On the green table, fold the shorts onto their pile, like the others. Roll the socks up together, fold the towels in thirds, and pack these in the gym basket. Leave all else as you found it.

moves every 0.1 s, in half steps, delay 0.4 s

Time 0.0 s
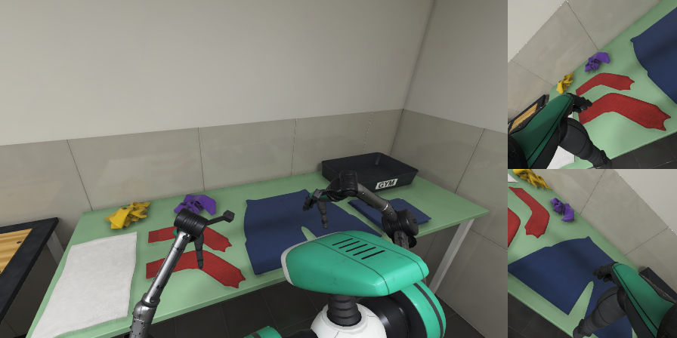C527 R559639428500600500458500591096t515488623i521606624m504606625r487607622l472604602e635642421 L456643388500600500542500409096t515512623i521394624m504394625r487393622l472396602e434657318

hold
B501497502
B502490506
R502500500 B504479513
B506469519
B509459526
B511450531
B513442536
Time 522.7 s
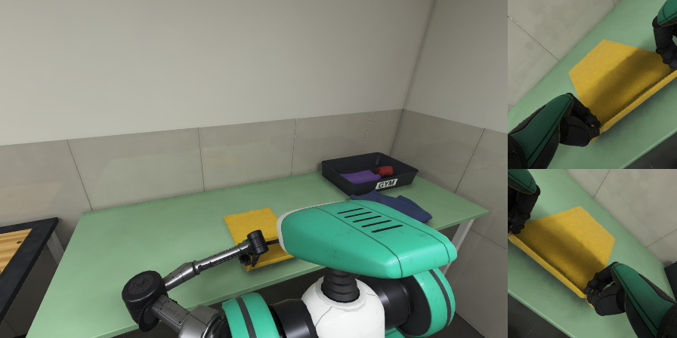C527 R550685430501600498458503591000t514547622i524555625m504556626r487549622l472551610e642660403 L502685413500600498526498404000t514461625i522449626m502451626r487453622l472451609e433642348

Rt505524487i496484492m500490495r500501500l500501500 Lt506464482i497520491m503511494r500499500l500499500
Rt503508495i497494496m500498497r500508501l499508500 Lt503482492i499503498m502501497r500492500l499491501
Rt502487501i498508499m500509499r500513500l499516501 Lt501505499i499489500m502487500r499482500l499485501
Rt501477503i499513500m501512500r500515500l500517500 Lt501515500i499483500m502484500r499479501l500484500
Rt502476503i498513500m501512500r500509499 Lt501518500i499482499m502486499r501487500l501487499
Rt500487502i499508501m500506501r500508500l501506499 Lt500512500i500490499m501490499r501494499l501492499
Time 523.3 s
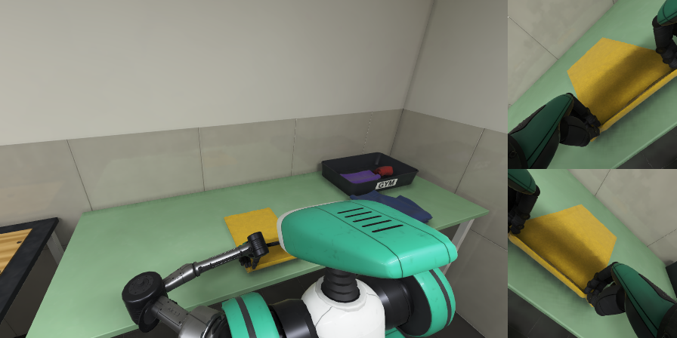C527 R551686429501600497458503591000t514547622i524555625m504556626r487549622l472551610e643659403 L502686412501600497526497404000t514461625i522449626m502451626r487453622l472451609e433643348

Rt500497500i499502500m500501500 Lt500504500i500498499m500495500r501498499
Rt500501500 Lm500498501l501498500
Ri500499500 Lt500499500
R500500498 L502498498t500499500
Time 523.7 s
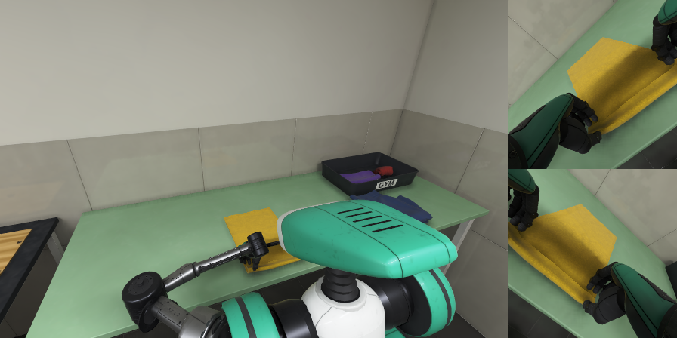C527 R551686429501600497458503591026t515527624i522568625m504568625r487565622l472569610e643659403 L502686412501600497526497404024t515473624i521432626m504435625r487432622l472433610e433643348

R501500496
R501500494 L503498496
R503498494 L501500494
R503498496 L501498494
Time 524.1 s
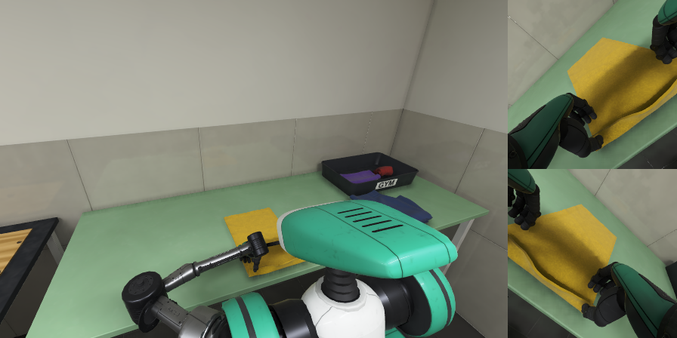C527 R551685429501600497458503590030t515524624i521570625m504569625r487569622l472572609e643659403 L502686412501600497526497404032t515476624i521430625m504430626r488430621l473428609e433643348

R503494496 L501496494
R501492494 L503490494
R501484494 L503484494
R501474496 L503476496
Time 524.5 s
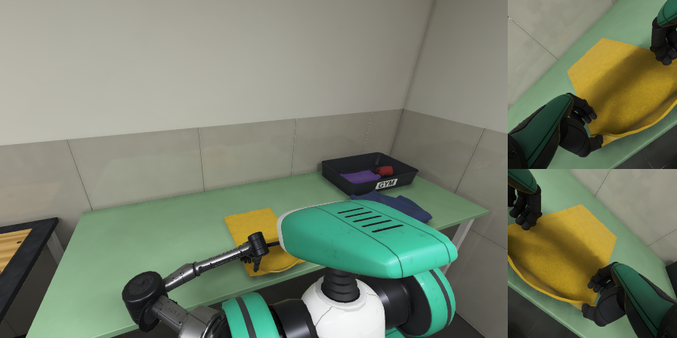C527 R551686428501600497458503590030t515524624i521569625m504569625r487569622l472572609e643659403 L502685412501600497526497404031t515476624i521430625m504430626r488430621l473428609e433643348

R500462500 L500464500
R500450502 L500450502
R496444510 L496442510
R493442519 L493442519e502470510
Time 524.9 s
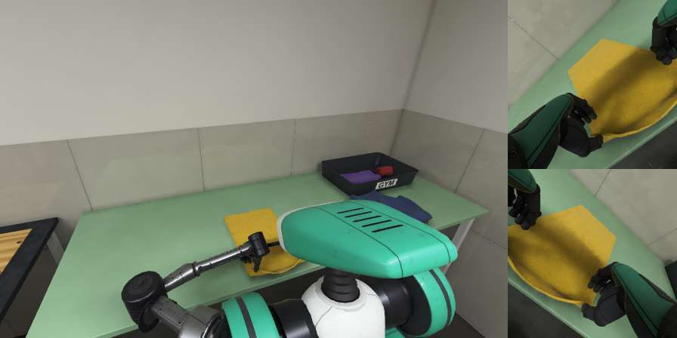C527 R551684427501600497458503591030t515524624i521569625m504569625r487569622l472572609e643659403 L503684411501600497526497404031t515476624i521430625m504430626r488430621l473428609e433642348

R489452529 L490452527
R489466533 L487466530
R490480527 L490480527
L494490515
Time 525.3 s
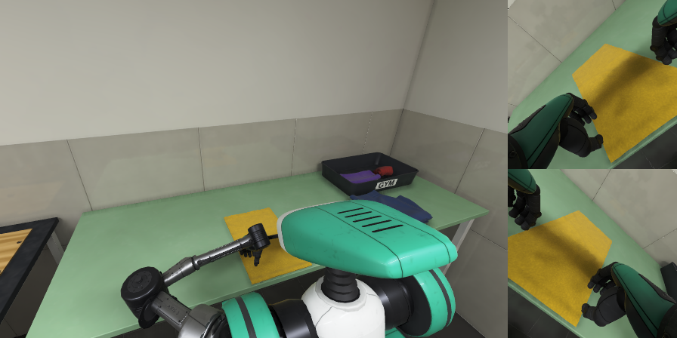C527 R551675428501600497458503590030t515524624i521569625m504569625r487570622l472572609e641657406 L503675411501600497526497404031t515476624i521430625m504430626r488430621l473428609e433639349

L499496504
hold
R500498500
R500498502 L500500500
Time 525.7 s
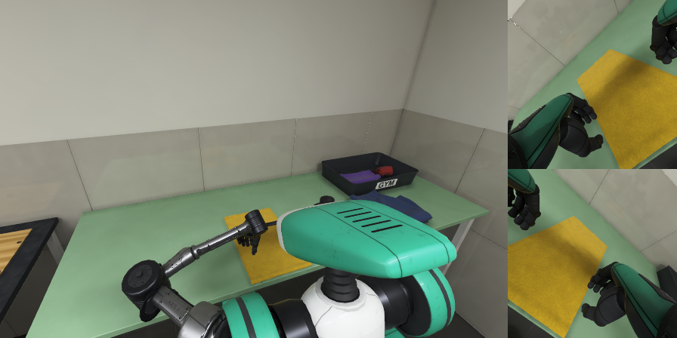C527 R549667434501600497458504590030t515524624i521569625m504569625r487570622l472572609e636655410 L500667417501600497526497404031t515476624i521430625m504430626r488430621l473428609e434635351

R494502515 L494502513
R489504531502500500500 L487504530
R480508554 L480508552502500500500
R473510571502500500500 L473510569
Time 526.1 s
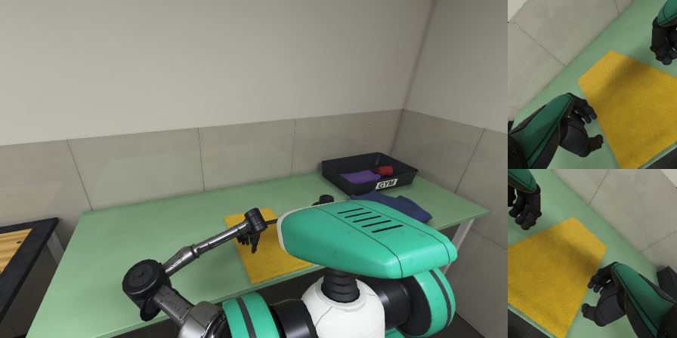C527 R549667434501600497458503591030t515524624i521569625m504569625r487570622l472572609e635655410 L500667418500600497526497404031t515476624i521430625m504430626r488430621l473428609e434635351

R469512580504500503500 L470512578504498501500
R469512582 L469512580e513502518
R469512580506502503500 L470512578504498501500e513500518
R469512580 L470510578506498501500e517500521
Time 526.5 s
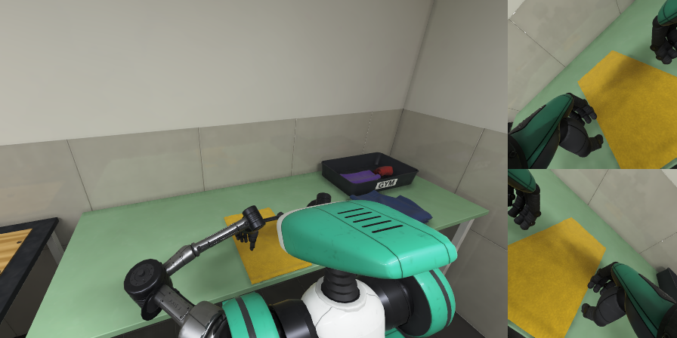C527 R547668440501600498458503591030t515524624i521569625m504569625r487570622l472572609e633656411 L498668423500600497526497404031t515476624i521430625m504430626r488430621l473428609e435636352

R469516580 L470516576
R469518580504502501500 L468520576
R470530576 L470530574504500501500
R473538573504500503500 L473538571
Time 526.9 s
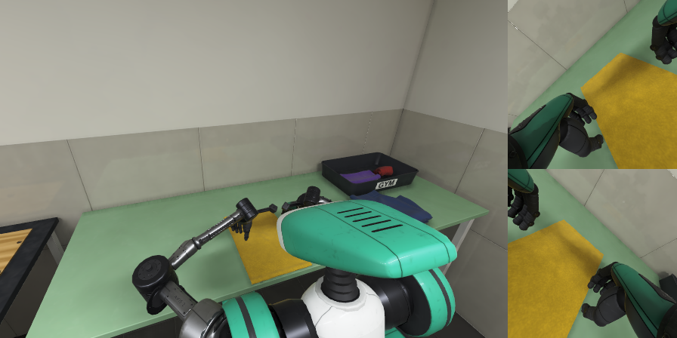C527 R540670457500600499458501591030t515524624i521569625m504569625r487570622l472572609e626656414 L492670439500600499527499404031t515476624i521430625m504430626r488430621l473428609e438636356

R476552563504500503500e473506506 L479552559
R482560550 L482560548
R488550528 L490552527e511516508
R494534511 L496534512
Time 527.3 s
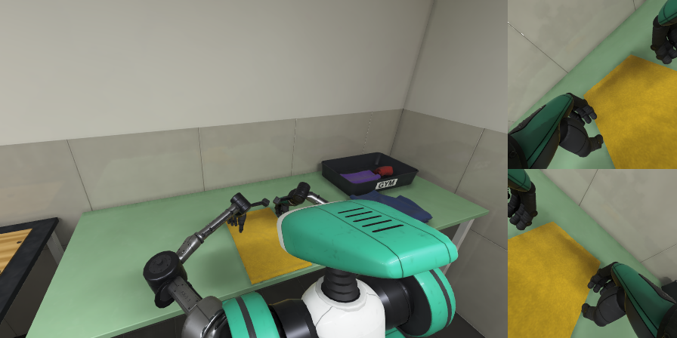C527 R534675473500600500459500591030t515524624i521569625m504569625r487570622l472572609e617656417 L486675455500600500528500404031t515476624i521430625m504430626r488430621l473428609e443638362

R498516500 L498516500
hold
R500500500 L500500498
hold
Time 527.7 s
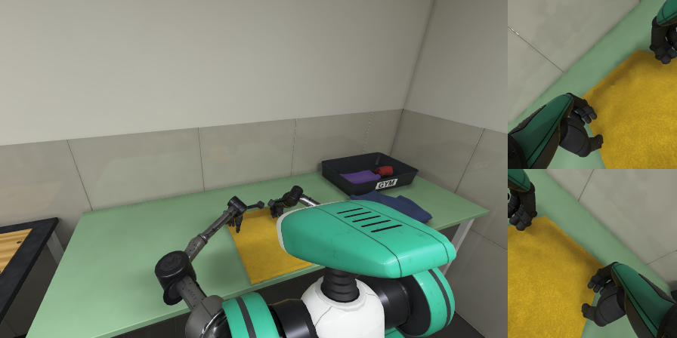C527 R531685483500600501459499591030t515524624i521569625m504569625r487570622l472572609e612658418 L482685465500600501528501404031t515476624i521430625m504430626r488430621l473428609e447642366

hold
R502502498 L500502500
R502512498 L500512500
R500516498 L502518500
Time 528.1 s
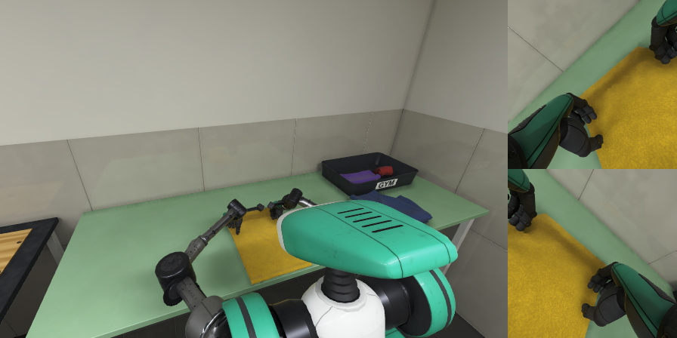C527 R530688483499600502459498591030t515524624i521569625m504569625r487570622l472572609e612659417 L482688465500600502528502404031t515476624i521430625m504430626r488430621l473428609e447643365

R500514500 L502516502
R500508500 L500510502
R500508500 L500508500
R500510500 L500508498
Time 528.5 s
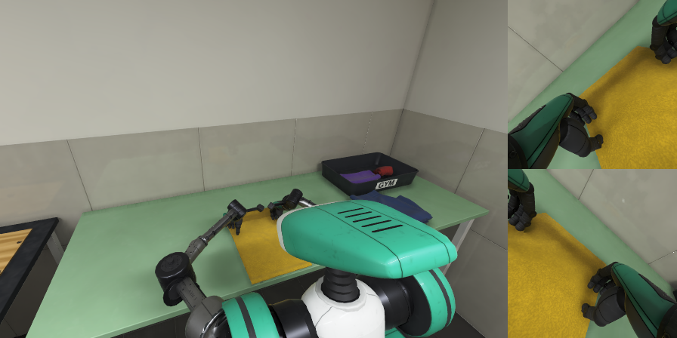C527 R531689483499600502459498591030t515524624i521569625m504569625r487570622l472572609e612660417 L482689465500600502528502404031t515476624i521430625m504430626r488430621l473428609e447643365

L500508500
Rt500500501 Li500500501
L500510500m500501500
hold
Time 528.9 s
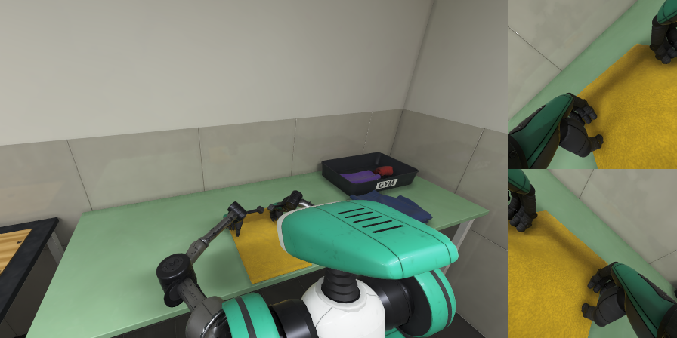C527 R531690483499600502459498591030t515524624i521569625m504569625r487570622l472572609e612660417 L482691465500600502528502404031t515476624i521430625m504430625r488430621l473428609e448644365

hold
Rt500502500i500498500m500499500r500497500l500498500 Lt500499501i500504500m500503500r500502500l500502500
Rt500506500i500495500m500496500r500494500l500495500 Lt500496501i500507500m500505500r500504500l500505500
R500508502l500495500 L498508500t500495500m500505500r500504500
R500508502t500506500i500495500m500496500r500494500l500495500 Lt500494500i500507500m500505500r500504500l500505500
Rt500505500i500495500m500496500r500494500l500495500 Lt500493500i500507500m500505500r500504500l500505500
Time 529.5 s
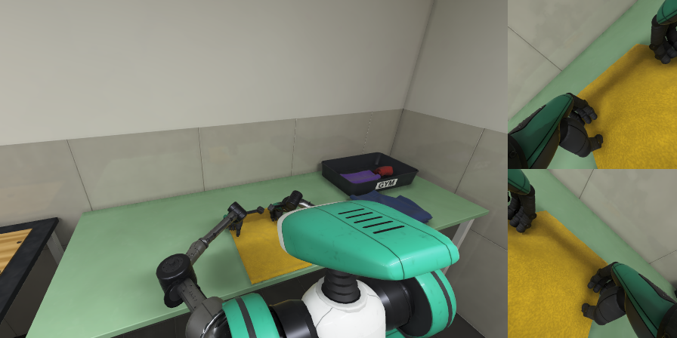C527 R531690483499600502459498591029t515525625i521569625m504569625r487570622l472572609e612660417 L482691465500600502528502404030t515475624i521431626m504431625r488430621l473428609e448644365

Rt500506500i500495500m500496501r500494500l500495500 Li500507500m500505500r500504500l500505500
Rt500506500i500494500m500496501r500494500l500495500 L500508502t500493499i500508499m500505500r500504500l500505500
Rt500507500i500494500m500495500r500494500l500495500 Lt500493499i500508499m500505500r500504500l500505500
Rt500507500i500494500m500494500r500494500l500495500 Lt500493499i500507499m500505500r500504500l500505500
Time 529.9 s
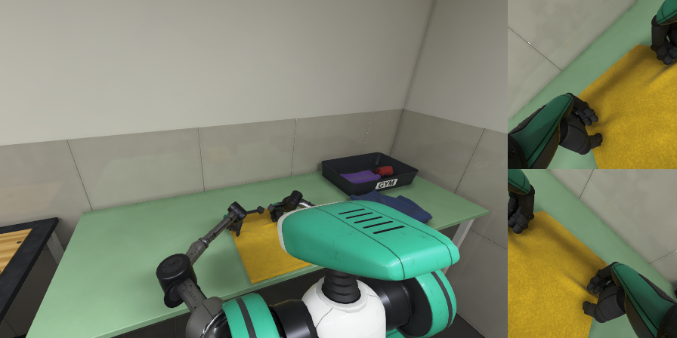C527 R531690483499600502459498591020t515529625i521565625m504565625r487563622l472566609e612660417 L482691465500600502528502404020t515472625i521438626m504436625r488435621l473433609e447644365

Rt501507500i500494500m500494500r500494499l500494500 Li500506499m500505500r500504500l500506500
R502508500t501509499i500493499m500495500r500494499l500494500 Lt501499500i500506499m500505500r500504500l500506500
Rt500506499i500492499m500494500l500494500 Li500502499m500506499r500504500l500506500
Rt500504498i500496499m500494499l500495500 Lm500506499r500505500l500505500
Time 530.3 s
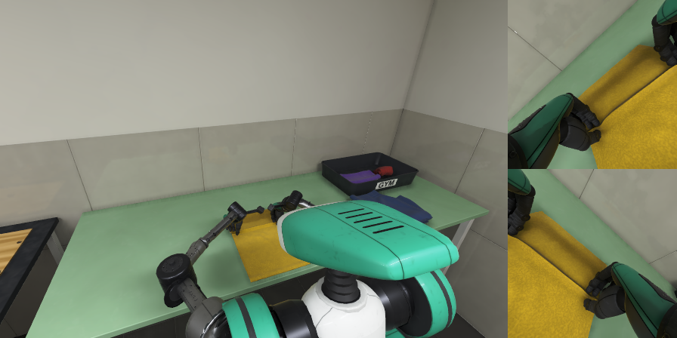C527 R530690483499600502459498591008t514535625i521558626m504559626r487555622l472560609e612660417 L482691465500600502528502404006t515465625i521447626m504443625r488440621l472440609e448644365

Rm500493499 L500508498t501492498i499504499m500502499r500507500
R500508500t501512496i499494498m500497498 Lt502478492i499512496m500504497r500507500
Rt503527490i498487495m500495496 Lt504466485i498519492m501508495
Rt505539482i498480491m501491494 Lt505461480i497521489m501510494
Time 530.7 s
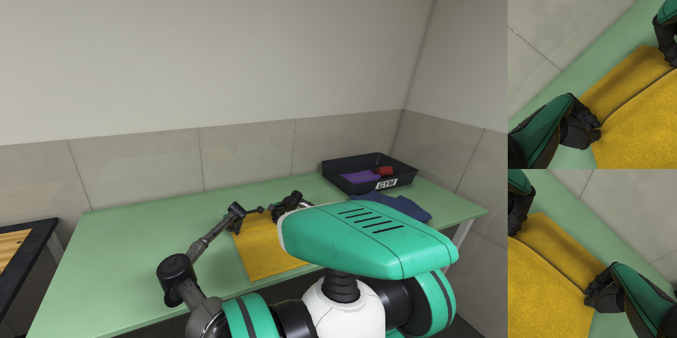C527 R531690483499600502459497591001t515538626i522554627m504554626r487548621l472552610e612660417 L482691465500600502528502404002t515466625i521449626m504448626r488445621l472448610e448644365

Rt506541478i498478489m501490494 Li497521490
R502508502
Rt506540479
hold
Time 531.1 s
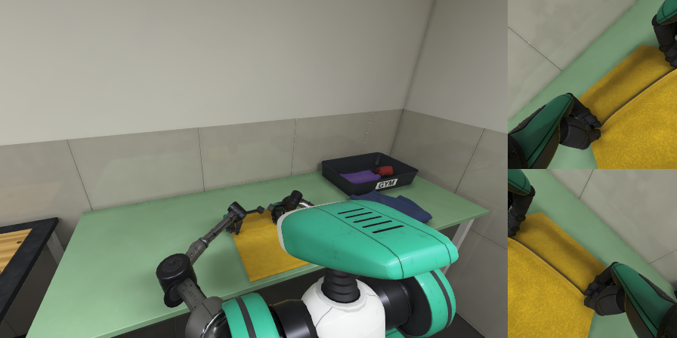C527 R530690483499600502459497591000t514538625i521553626m504552626r487547621l472549609e612660417 L482691465500600502528502404000t515464625i522450626m504450625r488453622l472451610e447644365

R502508500
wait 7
R502510502
hold
hold
R502494500 L498492500500500500500
R502474500500500500500 L498474498
R502448498502500500500 L500446498504500503500
R503426496504500501500 L501424496
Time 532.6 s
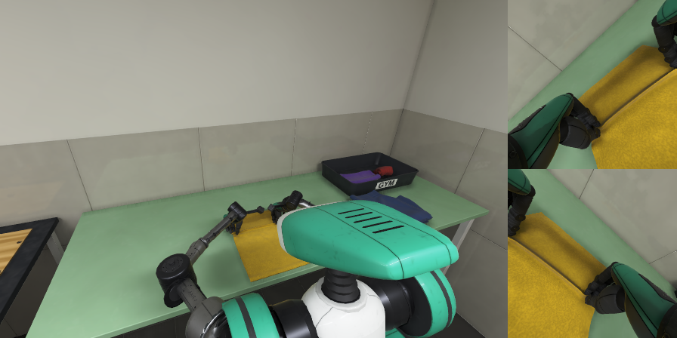C527 R530690483499600502459497591000t514541625i522553626m504552625r487547621l472549609e612660417 L482691465500600502528502404000t514463625i521450626m504450625r488453622l472451610e448644365

R503416494506500501500 L501414494504498503500
R503418496506500503500 L501416496504498501500e496462501
R500418500504500503500 L500418498506500501500
R502418502504500503500 L500416500506500503500
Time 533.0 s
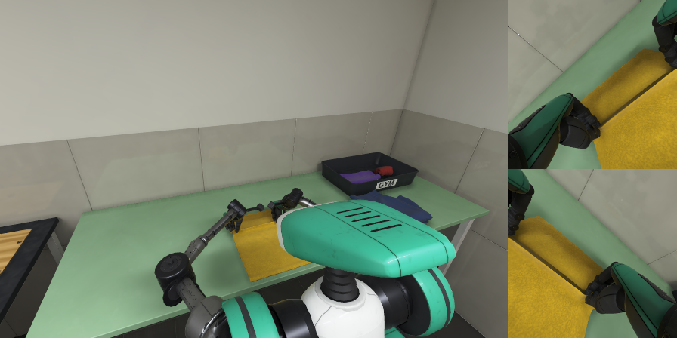C527 R531685483499600503459497591000t514541625i522553626m504553626r487547621l472549609e612659417 L482686465500600503528503404000t514463624i521450626m504450625r488453622l472451610e447643365

R500416500506500501500e492460511 L500414500506500503500
R500416498506500501500 L500414500
R500414500506500503500 L500416498506500501500
R500418500504500503500 L500418498506500501500
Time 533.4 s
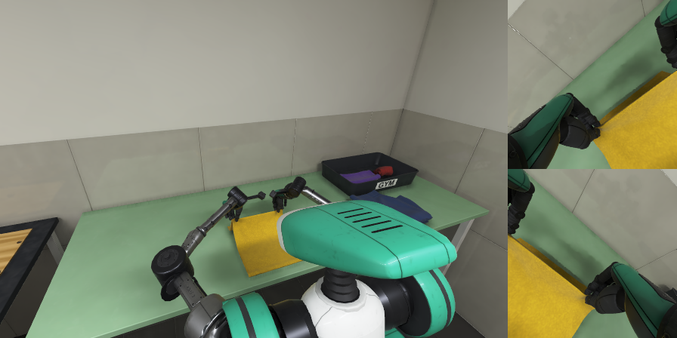C527 R531669483497600506459493591000t514541625i522553626m504553626r487547621l472549609e612654419 L482669465498600507528507404000t514463624i521450626m504450625r488453622l472451610e446636365

R500418502506500503500 L500418500506500503500
R500416500506500503500 L500416500506500503500e511460506
R500416500506500503500 L500416500e512456502
R500416500504500501500 L498416500504500501500
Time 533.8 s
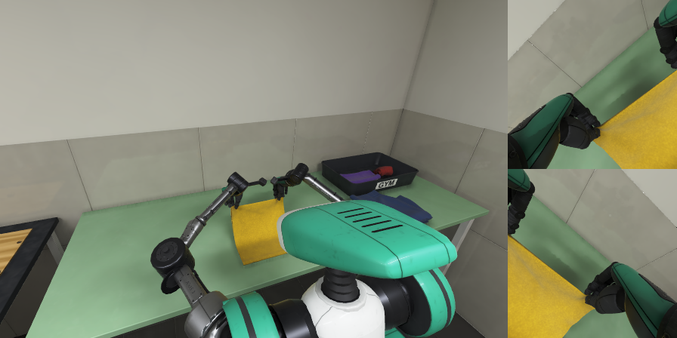C527 R531651483496599510459489591000t514541625i522553626m504553626r487547621l472549609e609646421 L482651465497599510528511405000t514463624i521450626m504450625r488453622l472451610e447629366

R500416502504500501500 L500416502506500501500
R500418502504500501500 L500418502
R499418504506500503500 L497418504504500503500
R499416504 L499416504504500503500
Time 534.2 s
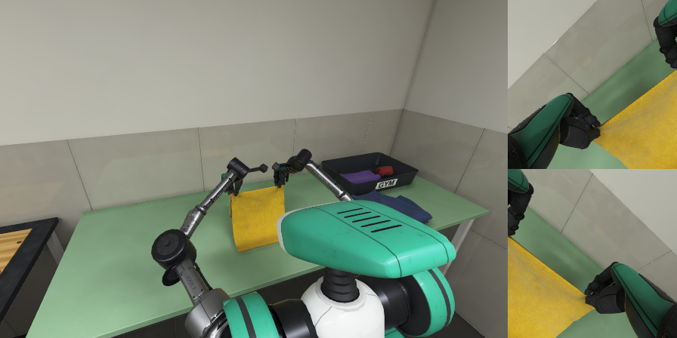C527 R531635483494599513459485590000t514541625i522553626m504553626r487547621l472549609e606638423 L482635465495599514528515405000t514463624i521450626m504450625r488453622l472451610e449621367

R500416502504500501500 L500416502504500501500
R500416502506500501500 L500416502506500501500
R500416502e479440489 L498416502e532452501
R500420502504500503500 L500420502504500503500e538454500
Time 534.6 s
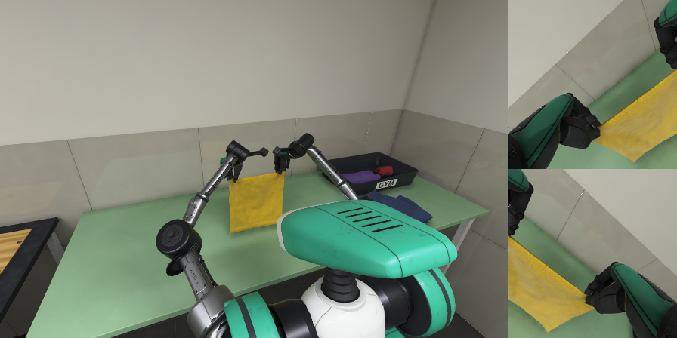C527 R530618484493598516459482590000t514541625i522553626m504553626r487547621l472549609e601629423 L482618466495598517528518406000t514463624i521450626m504450625r488453622l472451610e453614368

R500438502504500503500 L500438500504500501500e530464501
R500462500 L500462500e518480499
R500486500 L498484502502500500500
hold
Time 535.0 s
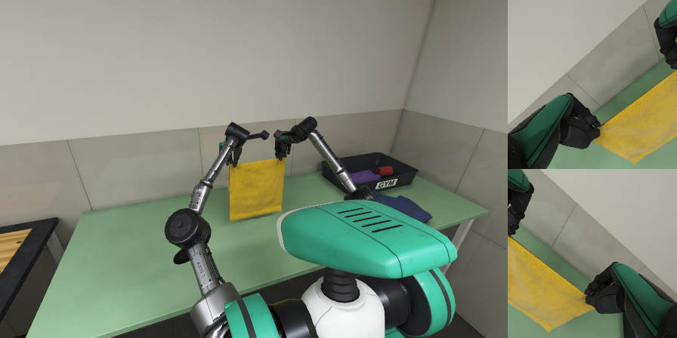C527 R530601485492598519459480589000t514541625i522553626m504553626r487547621l472549609e596617422 L482601467494598520528520406000t514463624i521450626m504450625r488453622l472451610e460605370

hold
R500498500
hold
hold
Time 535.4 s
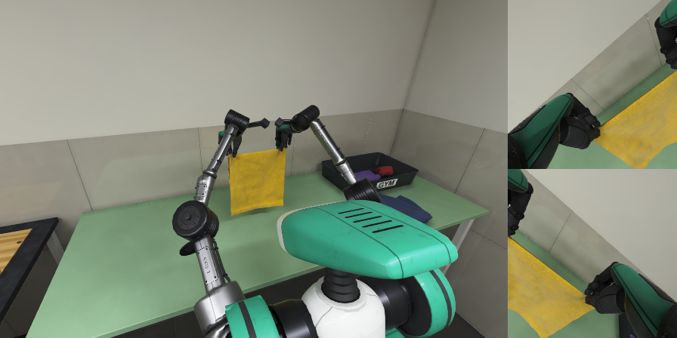C527 R530592485491598520459478589000t514541625i522553626m504553626r487547621l472549609e593610419 L482592467494598521528522406000t514463624i521450626m504450625r488453622l472451610e465600370

hold
L500500498
hold
hold
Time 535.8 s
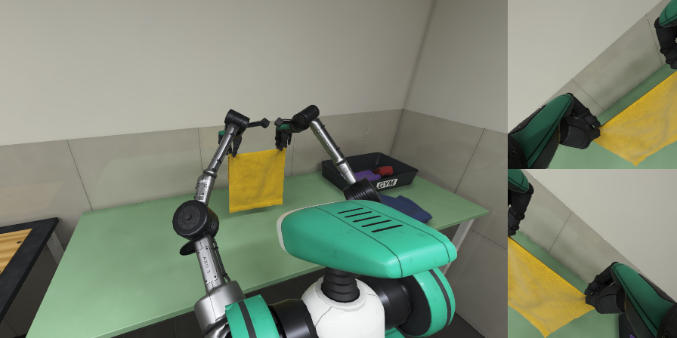C527 R530592485491598520460478589000t514541625i522553626m504553626r487547621l472549609e593610419 L482592467494597521528522407000t514463624i521450626m504450625r488453622l472451610e465600370

hold
hold
hold
hold
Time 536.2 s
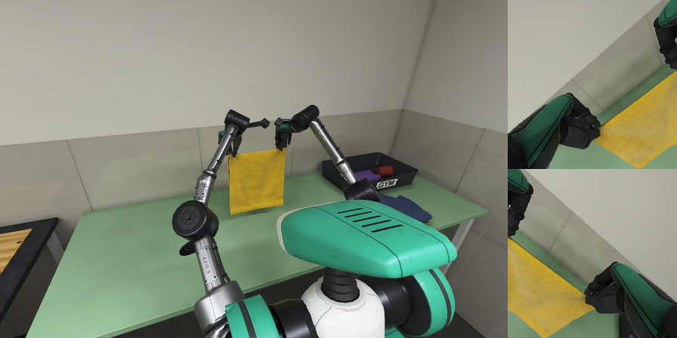C527 R530592485491598520460478589000t514541625i522553626m504553626r487547621l472549609e593610419 L482592467494597521528522407000t514463624i521450626m504450625r488453622l472451610e465600370

hold
hold
hold
hold
